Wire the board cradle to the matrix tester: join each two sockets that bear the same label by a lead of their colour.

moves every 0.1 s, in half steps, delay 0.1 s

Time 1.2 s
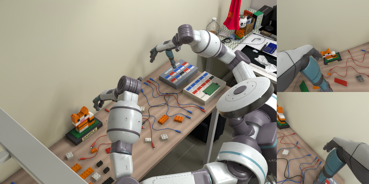C543 R532830669500600500412500547119t521486652i530630654m506630655e646841681 L462815556500600500589500454119t522514652i530370654m506370654e482807438

hold
R500494500 L500496500e498508504
R502484499e504480499 L502484499e496516515
R502470499e509462499 L502468499e494514523
R502456499e509450499 L502456499e497502524
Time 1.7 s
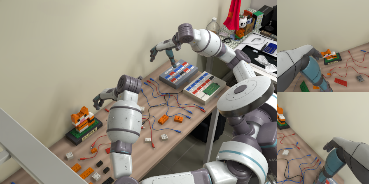C543 R532826669500600500412500547119t521486652i530630654m506630655e646837681 L463811555500600500589500454119t522514652i530370654m506370654e482809441

R502446499e503446498 L500446500e498494526
R500442500501500502500e501446497 L500442500e499486527
R498446501e501448497 L500448500e501482523
R498450501e503450498 L500452500e502478518
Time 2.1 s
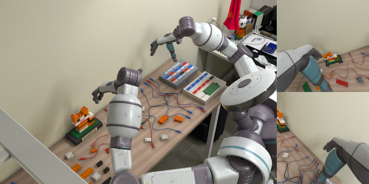C543 R532815669500600500412500547119t521486652i530630654m506630655e647825681 L463799555500600500589500454119t522514652i530370654m506370654e482806446

R500452500e503450498 L500454500501500502500e501476516
R500458500e503456498 L500458500e502478513
R500462500e503460498 L500462500e502478513
R500462500e503462498 L500462500e503478515
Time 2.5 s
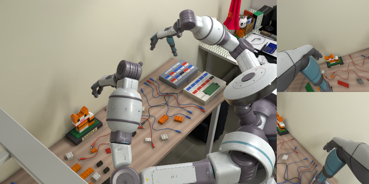C543 R532805669500600500412500547119t521486652i530630654m506630655e647815680 L463790555499600501589501454119t522514652i530370654m506370654e482801449

R500462500e503460498 L501462502e504478517
R500460500e503456498 L500462500e504478517
R500464500e503458498 L498464501e504480517
R500472500e505462497 L498472501e503488519
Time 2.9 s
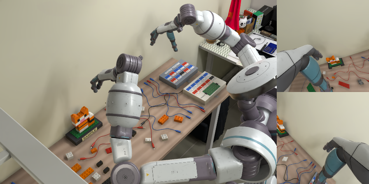C543 R532797669500600500412500547119t521486652i530630654m506630655e648807680 L463782555499600501589501454119t522514652i530370654m506370654e483797452

R498484501499500498500e509466496 L498484501497500499500e505498518
R498496501 L497496499e504508517
L498502501
hold
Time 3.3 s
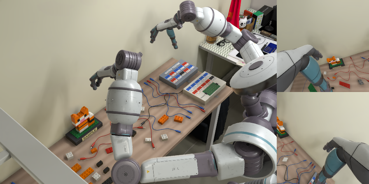C543 R532796669501600500412501547119t521486652i530630654m506630655e649802679 L462781555500600499589500454119t522514652i530370654m506370654e484798455

hold
hold
hold
Li499500500m500510500
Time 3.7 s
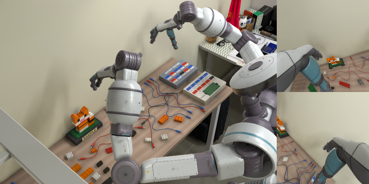C543 R532795669501600500412501547119t521486652i530630654m506630655e649802679 L462780555500600499589500454119t522514652i530370654m506370654e484798455

Li496500500m500537493
Li493500499m501564468
Li493500499m502559450
Lm503533450
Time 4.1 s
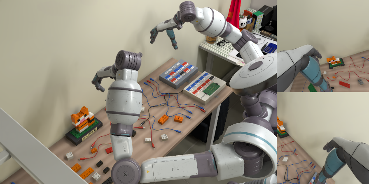C543 R532795669501600500412501547119t521486652i530630654m506630655e649802679 L462780556500600499589500454090t522514652i523371653m507436622e484798455

hold
hold
Lm500500497
hold
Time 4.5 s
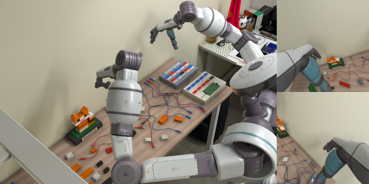C543 R532795669501600500412501547119t521486652i530630654m506630655e649802679 L462780555500600499589500454085t522514652i521371653m508446593e483798455

hold
Ri499500500m500494500
Ri496500500m500465495
Ri494500499m501435470
Ri493500499m502439449
Rm503466449
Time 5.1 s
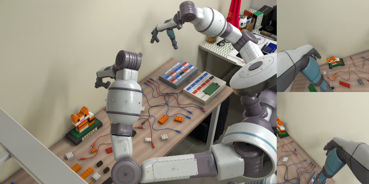C543 R532795669501600500412500547095t521486652i525629653m506575635e649802679 L462780555500600499589500454085t522514652i521371653m508446593e483798455

Rm502489470
hold
Rm500499496
hold
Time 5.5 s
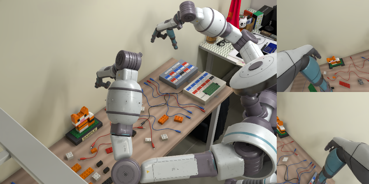C543 R532795669501600500412500547085t521486652i521629653m509554594e649802679 L462780555500600499589500454085t522514652i521371653m508446593e483798455

hold
B499499491
B498498475
B497497456
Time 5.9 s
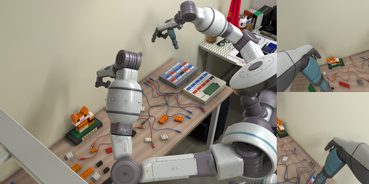C543 R537795672501600500413501549085t521486652i521629653m508554593e654802679 L464781560500600500588500452085t522514652i521371653m508446593e483798460

L505498506500500500500 B496496444
B496495438
B496495441
B497496452
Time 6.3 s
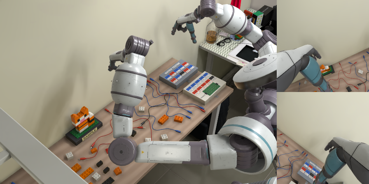C543 R570795689500600500423500563085t521486652i521629653m508554593e686802676 L479780592500600499578500437085t522514652i521371653m508446593e480798489

B498498469
B499500487
hold
L495502496
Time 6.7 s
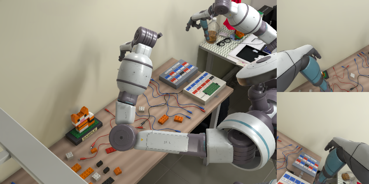C543 R581795693500600500426500568085t521486652i521629653m508554593e697802673 L485780601500600499574500433085t522514652i521371653m508446593e480798498

hold
hold
hold
hold
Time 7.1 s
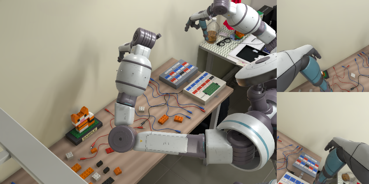C543 R581795693500600500426500568085t521486652i521629653m508554593e696802673 L485780601500600500574500433085t522514652i521371653m508446593e480798498

E505503
E517510
E529518
E529518
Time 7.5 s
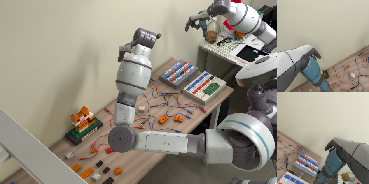C543 R581795693501600500426500568085t521486652i521629653m508554593e696802673 L485780601500600500574500433085t522514652i521371653m508446593e480798498

hold
hold
hold
hold
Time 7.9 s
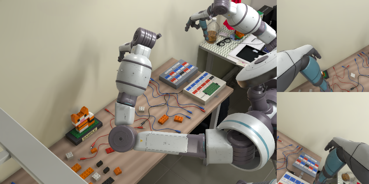C543 R581795693500600500426500568085t521486652i521629653m508554593e696802673 L485780601500600500574500433085t522514652i521371653m508446593e480798498

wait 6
R499500499
R499502496499500501500
R497502494494502503500
R498504491493504504500
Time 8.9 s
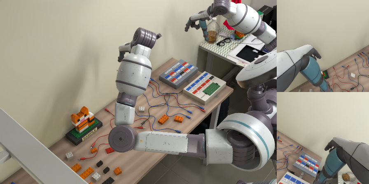C543 R580795692500600498427501568085t521486652i521629653m508554593e696803673 L485780601500600500574500433085t522514652i521371653m508446593e480798498

R498504489491506505500e511498498
R497504484487506506500e511496498
R495504483485506508500e511496498
R493506480481508509500e511500498
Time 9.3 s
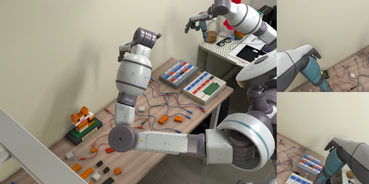C543 R579796689495599490429504571085t521486652i521629653m508554593e698802673 L485780601500600500574500433085t522514652i521371653m508446593e480798498

R494506476480510510500e513500496
R494506473477512510500e510500496
R495506470474512510500e517498495
R493504468470514511500e517496495
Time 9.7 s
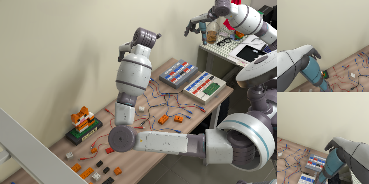C543 R578797682486596475435511575085t521486652i521629653m508554593e701802672 L485780601500600500574500433085t522514652i521371653m508446593e480798498

R493502466467516511500e517496495
R494502463464518511500e519498494
R494500460463520509500e522498494
R495498459460522509500e526496493
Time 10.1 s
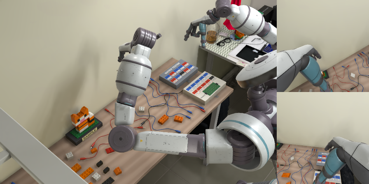C543 R576797674475585454444525579085t521486652i521629653m508554593e705801671 L485780601500600500574500433085t522514652i521371653m508446593e480798498

R495496459457522509500e523496493
R496492460453524507500e527496492
R496490460449526506500e525496491
R499488460446528503500e525496491
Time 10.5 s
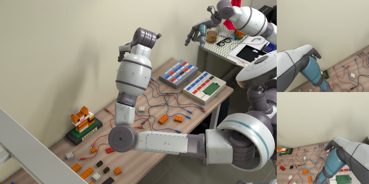C543 R574795664460565435456549575085t521486652i521629653m508554593e710800669 L485780601500600500574500433085t522514652i521371653m508446593e480798498

R499486460445528501500e529494490
R501486462441530500500e528494489
R500482465438530497500e530494489
R502480469435532494500
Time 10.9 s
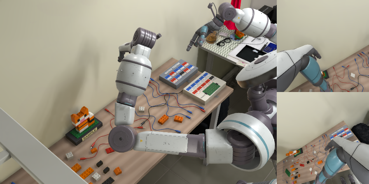C543 R573790655444534424471577556085t521486652i521629653m508554593e716799667 L485780601500600500574500433085t522514652i521371653m508446593e480798498

R504478472434532489500
R504476475433532488500
R507478478430534485500
R507478481427534482500
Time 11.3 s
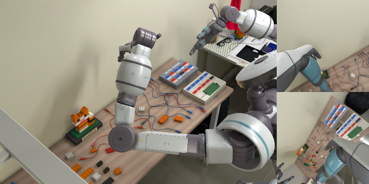C543 R573784650427503431488598517085t521486652i521629653m508554593e721798665 L485780601500600500574500433085t522514652i521371653m508446593e480798498

R508478485425532479500e532484485
R508480488423530477500
R510480491421530474500
R509480492416528473500
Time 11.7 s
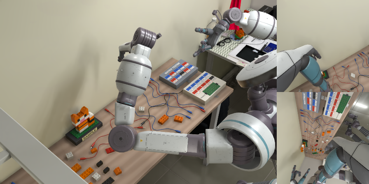C543 R574779648412484455502593462085t521486652i521629653m508554593e728795661 L485780601500600500574500433085t522514652i521371653m508446593e480798498

R504468499411528475500
R498454510408528481500
R491444526411528491500
R485438543419528500500
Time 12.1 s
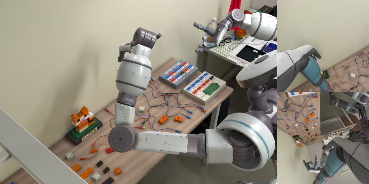C543 R573770651403478489499550413085t521486652i521629653m508554593e733793658 L485780601500600500574500433085t522514652i521371653m508446593e480798498

R483440561423530504500
R485448576425530506500e509494495
R487460584425530503500e512490495
R492472590426530502500
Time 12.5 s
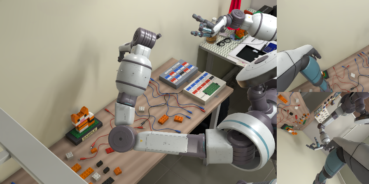C543 R570759667405480522478496403085t521486652i521629653m508554593e735791657 L485781601500600500574500433085t522514652i521371653m508446593e480798498

R496486592428530498500
R501504594428530495500
R504518591427530493500
R508532587428528492500
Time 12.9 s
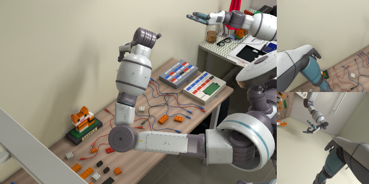C543 R571760688412503547458449425085t521486652i521629653m508554593e737791656 L485780601500600500574500433085t522514652i521371653m508446593e480798498

R510542580430526491500
R513552572430526488500
R515560562431524486500
R517566552436522485500
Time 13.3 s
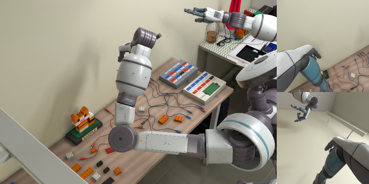C543 R574773702422536551443424468085t521486652i521629653m508554593e739790655 L485780601500600500574500433085t522514652i521371653m508446593e480798498

R519568542437520484500
R521572529437518484500
R525572518440516484500
R525572507443514484500
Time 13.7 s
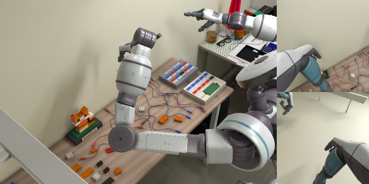C543 R579789708434565537434426511085t521486652i521629653m508554593e740789654 L485780601500600500574500433085t522514652i521371653m508446593e480798498

R526568499444512483500
R525564491447510483500
R524560484448510484500
R524554479451508485500
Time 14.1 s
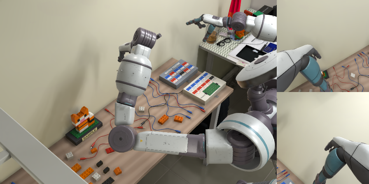C543 R584804706444582512429444543085t521486652i521629653m508554593e741788653 L485780601500600500574500433085t522514652i521371653m508446593e480798498

R523548474455506486500
R521542473460506485500
R521538470461504487500
R520532471465502488500
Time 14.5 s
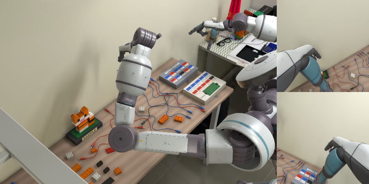C543 R589813699452587488427468560085t521486652i521629653m508554593e742787652 L485780601500600500574500433085t522514652i521371653m508446593e480798498

R518526473468502488500
R517522471471502489500
R516518473474502491500
R514514477478500493500
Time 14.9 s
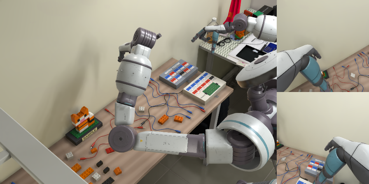C543 R593818692457585470426486566085t521486652i521629653m508554593e743786651 L485780601500600500574500433085t522514652i521371653m508446593e480798498

R511510479481500493500
R509508484483500493500
R506506486488500495500
R505504490492500497500
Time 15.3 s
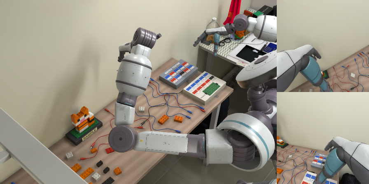C543 R596820688461583459426498567085t521486652i521629653m508554593e743786651 L485780601500600500574500433085t522514652i521371653m508446593e480798498

R503502495495500497500
R503502497
hold
R500500500
hold
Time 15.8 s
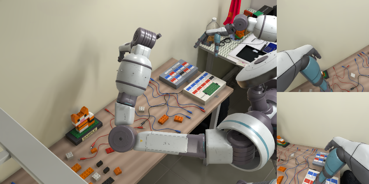C543 R596820687462582457426500567085t521486652i521629653m508554593e743786651 L485780601500600500574500433085t522514652i521371653m508446593e480798498

hold
hold
hold
R497500500
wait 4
Rt500501500i500492502 L496506490501500499500t500499500i500508502e497500479
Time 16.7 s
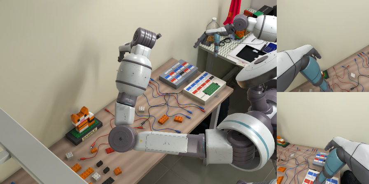C543 R596820687462582457426500567085t521486652i521629653m508554593e743786651 L485780601500600500574500433085t522514652i521371653m508446593e480798498

Rt500504501i500488502 L491516478504500496500t500495501i500512502e494502454
Rt500507501i500487501 L484528458509500492500t500492501i500513501e491504412
Rt500510501i500489500 L476540438512500489500t500491501i500511500e492506378
Rt500511500i500490500 L469546420516500485500t500490500i500510500e502524361
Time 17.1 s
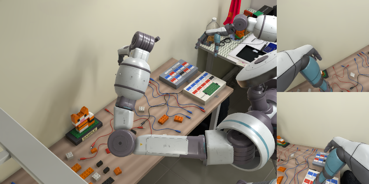C543 R596821687462582457426500567072t522492653i521615654m508554593e743786651 L483785595503600504574500433071t522507653i521385655m508446593e478798482

Rt500511500i500490499 L468552413518500484500t500490500i500510499e512544358
Rt500510500i500490494 L465554410519500483500t499490500i500510494e523548355
Rt499510500i501490488 L465554410518500481500t499490500i501510488e532542353
Rt500509497i503491484 L466548415518500484500t500490497i502509484e540528356
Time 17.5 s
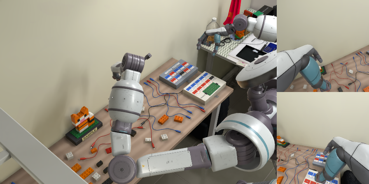C543 R596820687462582458426500567051t522506653i522601650m508554593e743786651 L476795578514598516574500433051t521494653i522400650m508446593e482807451

Rt501510491i503491488 L468548416516500485500t502490490i503508487
Rt502511483i502491493 L468548416518500484500t502489483i502508493
Rt502509484i501491498 L466552412517500482500t502491484i502509498
Rt501509490i501491500 L465554410517500482500t501491490i501510500
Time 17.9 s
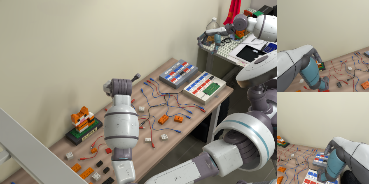C543 R596820687462582457426500567030t523521640i525588635m508554593e743786651 L470806560525593528574500433030t524479640i525411635m508446593e494808422

Rt501509496i501495500 L466554415518500484500t500491496i500505500
Rt500509499i501495500 L470550422516500485500t500491499i500505500
Rt500507499 L475544434515500487500t500493500
Rt500506500 L481534452510500491500t500494500
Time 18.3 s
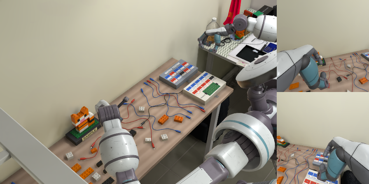C543 R596820687462582457426500567015t524532634i526580635m508554593e743786651 L464816543535585539574500433015t524468633i526420635m508446593e509792398

Rt500502500 L487524471507500493500t500502499
Rt500502500 L494512487t501498498i501507498m500500497
Rt500502500 L496504496t500499500i500501500m501500500
Rt500500499i500498499 Lt500497501m500500501
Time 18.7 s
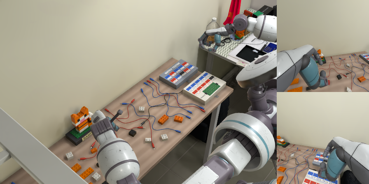C543 R596820687462582457426500567010t524536634i526579635m508554593e743786651 L462820538538582543574500433010t524465632i527424634m508446591e512784395

Rt500503498i500495498m500500497 Lt500500501i500499500
Rt500502500i499500500m500500501 Lt501495498i501505498m500500498
Rt500502500i500499500m500500501 Lt500499500i500499501m500500501
R494500500500502500500t500500501i500502501 Lt500499500m500500501
